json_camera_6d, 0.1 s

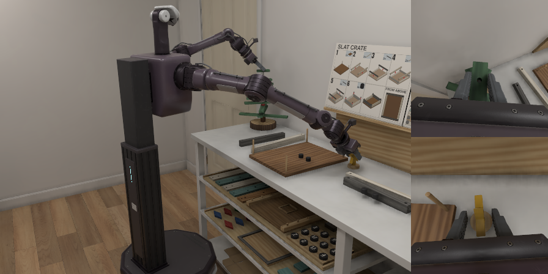R 651 81 1673, 61 53 59, 56 24 -79, 44. L 335 -400 2229, 74 65 20, -1 31 -95, 29. Base. Camera 668, -4 -95 -30
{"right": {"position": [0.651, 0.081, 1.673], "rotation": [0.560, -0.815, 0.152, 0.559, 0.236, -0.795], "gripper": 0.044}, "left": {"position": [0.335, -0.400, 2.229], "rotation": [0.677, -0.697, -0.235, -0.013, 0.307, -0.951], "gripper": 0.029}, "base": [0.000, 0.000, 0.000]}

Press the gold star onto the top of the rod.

{"right": {"position": [0.652, 0.081, 1.674], "rotation": [0.560, -0.814, 0.157, 0.560, 0.232, -0.795], "gripper": 0.007}, "left": {"position": [0.337, -0.389, 2.233], "rotation": [0.678, -0.696, -0.234, -0.013, 0.307, -0.952], "gripper": 0.000}, "base": [0.000, 0.000, 0.000]}
